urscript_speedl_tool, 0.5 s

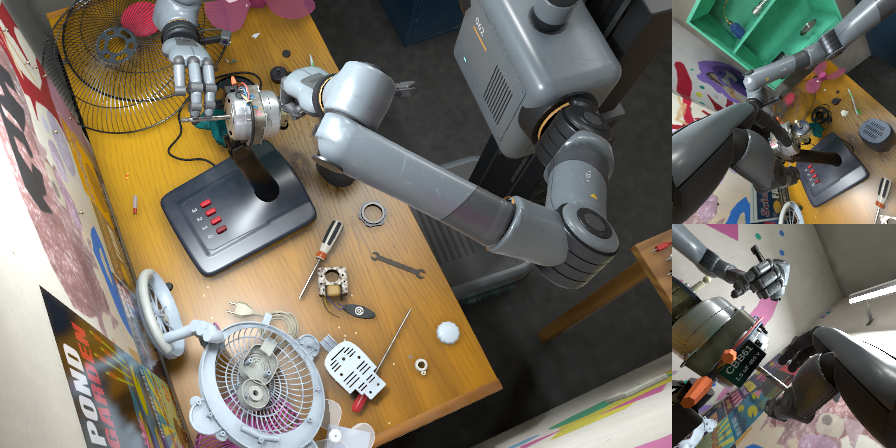R -192 958 587, 4 40 -91, 33 -87 -37, 50, tips 17 13 123, 27 80 124, 6 80 125, -13 40 67. L -7 897 542, -12 99 -7, 53 0 -85, 17, tips 17 -23 124, 26 -69 125, 6 -44 74, -13 -40 67. Base. Camera 1384, 3 93 38, 100 -4 0

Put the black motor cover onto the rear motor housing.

speedl(in_tool([-0.010, -0.035, -0.171, 0.00, 0.00, 0.00]), a=5) # right
rq_move(121) # right
set_thumb([0.000, 0.000, 0.000]) # right
set_index([0.000, 0.000, 0.000]) # right
set_middle([0.000, 0.000, 0.000]) # right
set_ring([0.000, 0.000, 0.000]) # right
speedl(in_tool([0.000, 0.000, 0.000, 0.00, 0.00, 0.00]), a=5) # left
rq_move(210) # left
set_thumb([0.000, 0.000, 0.000]) # left
set_index([0.000, 0.000, 0.000]) # left
set_middle([0.000, 0.000, 0.000]) # left
set_ring([0.000, 0.000, 0.000]) # left
set_base([0.000, 0.000, 0.000])
